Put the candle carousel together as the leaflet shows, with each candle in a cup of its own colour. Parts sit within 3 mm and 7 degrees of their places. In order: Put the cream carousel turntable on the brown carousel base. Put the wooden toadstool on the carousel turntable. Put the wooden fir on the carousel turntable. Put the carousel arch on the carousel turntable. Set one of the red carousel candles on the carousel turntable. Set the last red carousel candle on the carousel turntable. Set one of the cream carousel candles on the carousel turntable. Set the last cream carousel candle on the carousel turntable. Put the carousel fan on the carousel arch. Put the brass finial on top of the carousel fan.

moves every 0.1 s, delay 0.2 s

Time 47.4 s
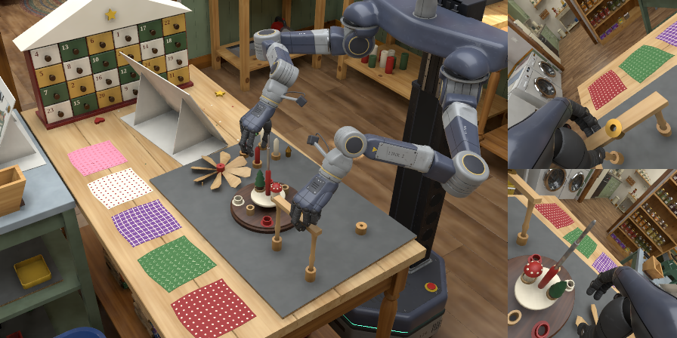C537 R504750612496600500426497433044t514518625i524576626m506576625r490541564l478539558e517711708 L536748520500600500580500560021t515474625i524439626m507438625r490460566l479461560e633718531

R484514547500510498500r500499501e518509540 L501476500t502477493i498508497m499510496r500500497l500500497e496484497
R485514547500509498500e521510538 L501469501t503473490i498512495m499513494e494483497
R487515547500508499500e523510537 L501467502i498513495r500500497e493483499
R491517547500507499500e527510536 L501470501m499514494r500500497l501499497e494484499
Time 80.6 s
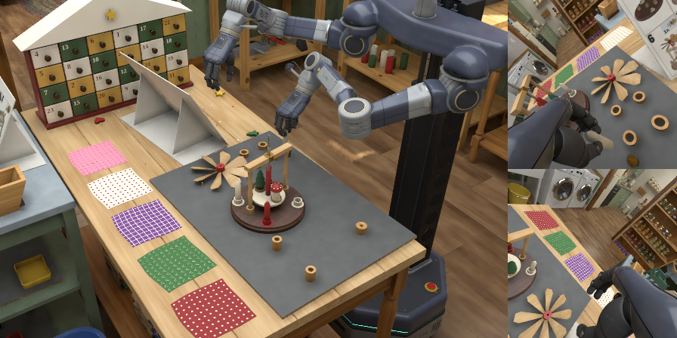C537 R479712638500600500438500421048t515515624i524578625m506578625r490540566l479540559e521699722 L534760643499600500574500568009t515463624i524440625m507440625r490460560l479461554e575714586

L528489454499491499500e511466460
L521489451499492499500e515461459
L514489449500492499500r500499499l500499499e521455462
L508489447500491499500e526453465
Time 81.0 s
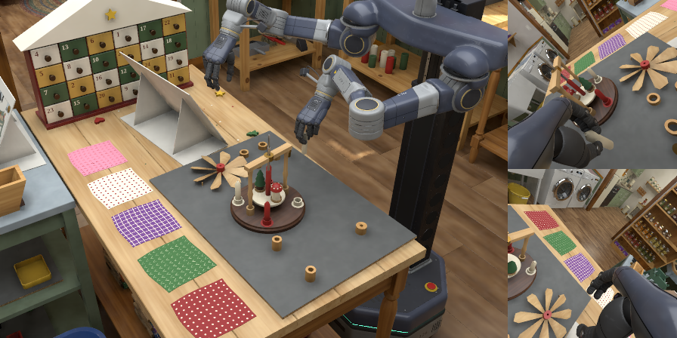C537 R479711638500600500438500421048t515515624i524578625m506578625r490540566l479540559e521698722 L546755623498600500565501576009t515463624i524440625m507440625r490459557l479460552e580699569

L502489447500492499500e530463466
L496491447500493500500r499499499e530480469
L489499450499494500500e525493475
L482506455499495500500
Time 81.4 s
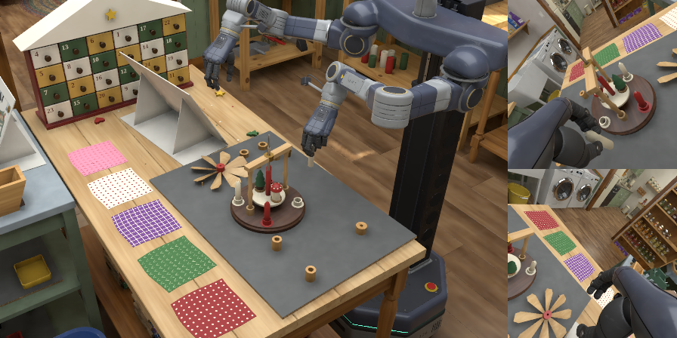C537 R479711638500600500438500421048t515515624i524578625m506578625r490540566l479540559e521699722 L546751600499600500555501584009t515463624i524440625m507440625r490458556l478459551e593684553

L479510466
L482511478500499500500
L490507489
hold
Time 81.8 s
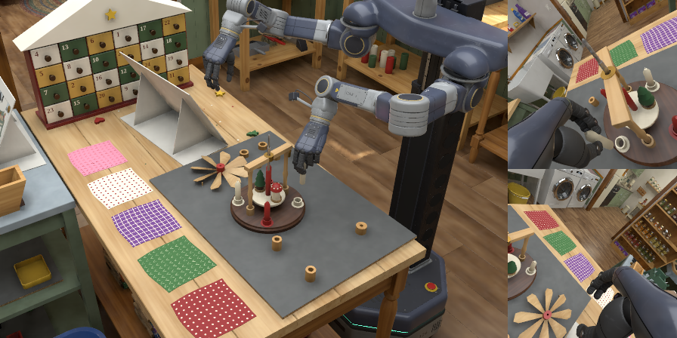C537 R479712638500600500438500421048t515515624i524578625m506578625r490540566l479540559e521699722 L537755584500600499551501586009t515463624i524440625m507440625r489458556l478459551e598686547

hold
hold
hold
hold
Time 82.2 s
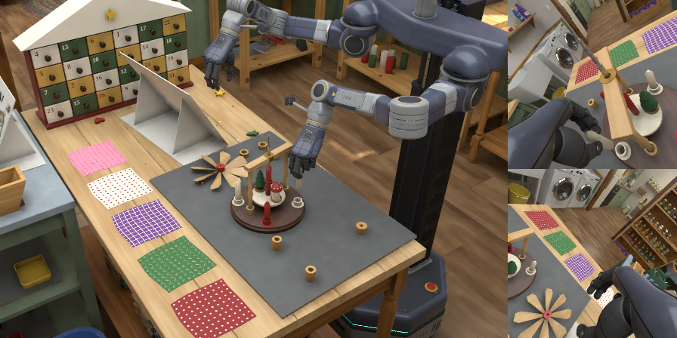C537 R479712638500600500438500421048t515515624i524578625m506578625r490540566l479540559e521699722 L537755584500600499551501586009t515463624i524440625m507440625r489458556l478459551e598687547

L501511501499500501500e496503503
L501521502498500501500
L502522502
L502519501499500501500
L501516500
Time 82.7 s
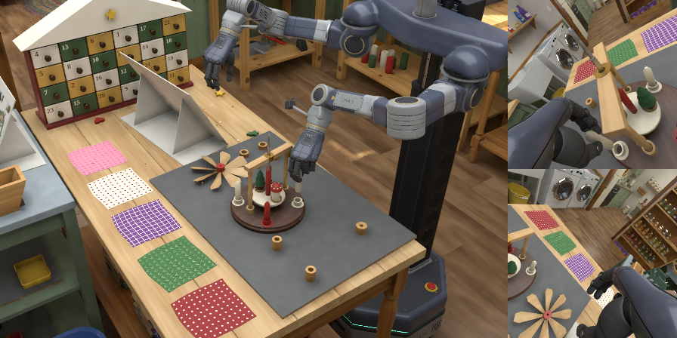C537 R479712638500600500438500421048t515515624i524578625m506578625r490540566l479540559e521699722 L536762584499600497551503586009t515463624i524440625m507440625r489458556l478459551e596690548

L502514500
L502514500e498506501
L501513500
L501508500
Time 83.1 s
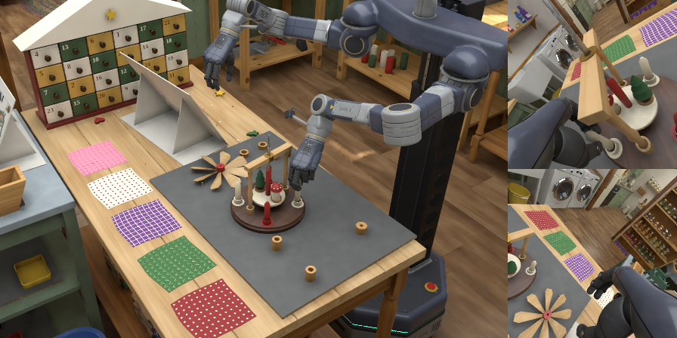C537 R479712638500600500438500421048t515515624i524578625m506578625r490540566l479540559e521699722 L537769584498600497551504586009t515463624i524440625m507440625r489458556l478459551e594694549

hold
hold
R501514498 L501500500t501492498i499504499m499505499
R500529495 L500500500t499500500i500501500m500501500
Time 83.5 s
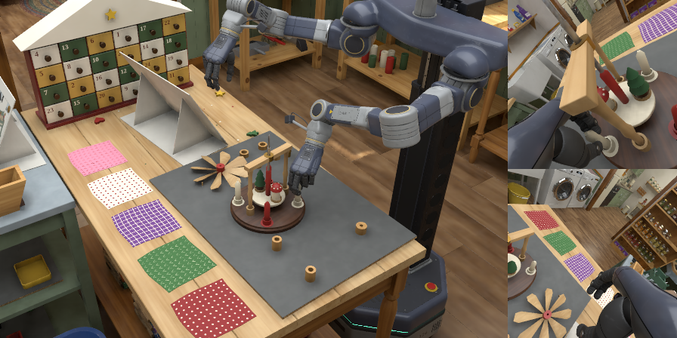C537 R479712639500600500438500421048t515515624i524578625m506578625r490540566l479540559e521699722 L536772584498600497551504586009t515463624i524440625m507440625r489458556l478459551e594695549

R499538494 Lt500501500i500499500m500498500
R499543494 Lt500502500i500497500m501497500
R499546493e504525501 L501500500t500503500i500496500m500495500
R499546493e505525500 L501497500t500508500i500492500m500493500r500501502l500501502
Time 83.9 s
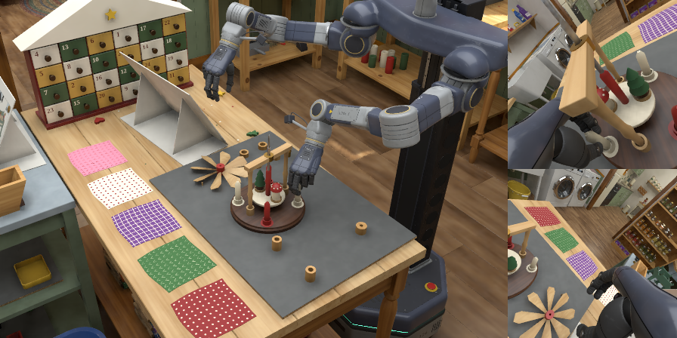C537 R478725636500600500438500421048t515515624i524578625m506578625r490540566l479540559e522709722 L536772584498600497551504586012t515466625i524440625m506439625r489458556l478459551e594695550

R499546493e505525498 L501483500i500495500r501503503l500501504
R500546493e506524498 L502470500m500498500r500501506l500501503
R500546494e506524496 L503463499501501500500r500501504l501501505
R499545494e507524495 L506459498501502501500r500500503l501501504
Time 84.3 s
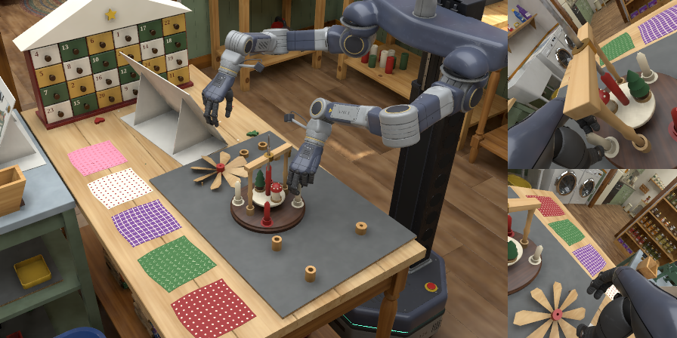C537 R477747633500600500438500421048t515515624i524578625m506578625r490540566l479540559e524720722 L536767584498600497551504586026t515473625i524433625m507432625r490460558l478460554e595691549

R500544493e507523494 L510456498503505502500r500500502l501501504
R500543494e507521494 L515453497505508504500r500500502
R501535496e506517495 L519452495506509505500r500500502
R501525499e505512497 L522454495506509505500r500500502l500500501
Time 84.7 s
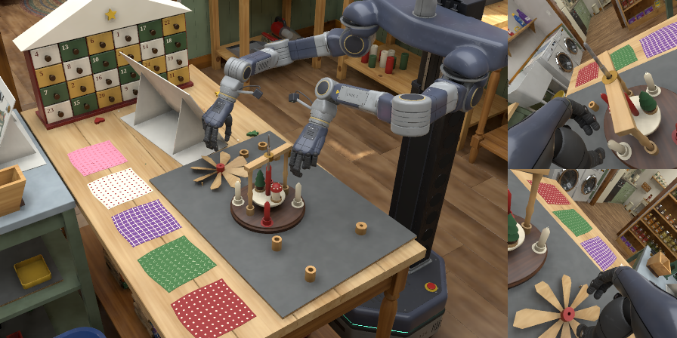C537 R476767631500600500439500421048t515515624i524578625m506578625r490540566l479540559e528730720 L539748584496600500556502583027t515474625i524433625m507433625r490460563l479461558e605681543

R501513500 L531465495505509504500r500500502e545498479
L539478494505508503500e546515478
L536493494503504502500e537517483
R501499500 L528506496501501501500e523518489
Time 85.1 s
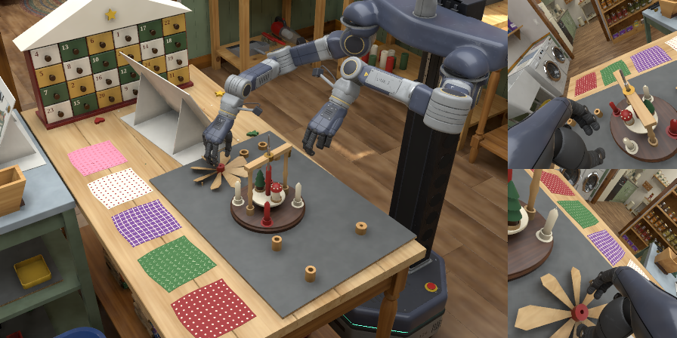C537 R476777630500600500438500421048t515515624i524578625m506578625r490540566l479540559e529734719 L550731582489599509567500575027t515474625i524433625m507433625r490460565l478461560e625679534

L515507499e511515493
L505502500
hold
hold
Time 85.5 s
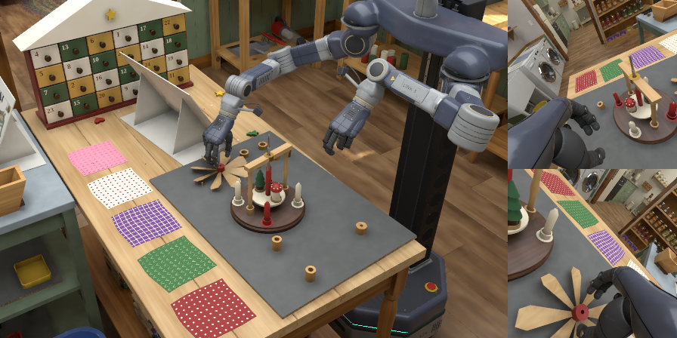C537 R476777630500600500438500421048t515515624i524578625m506578625r490540566l479540559e529734719 L560731580487599512568500573027t515474625i524433625m507433625r490460566l478461560e631684531

R500507500t500504500i500496500m500496500
R500514501499500499500t500505500i500495500m500495500
R500516501t500505500i500495500m500495500
R500514501t500505500i500495500m500495500
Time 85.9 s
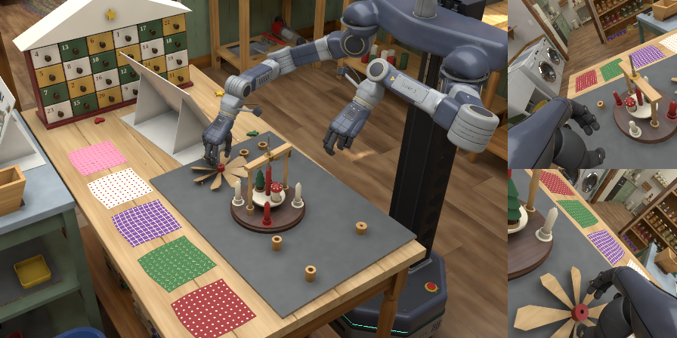C537 R476779630500600500438500421044t515517624i524576625m506576625r490540566l479540559e530735719 L560731580488599512568500573027t515474625i524433625m507433625r490460566l478461560e631684531

R501508500t500504500i500495500m500495500
Rt500504500i500495500m500495500
Rt500504500i500495500m500495500
Rt500504500i500495500m500495500
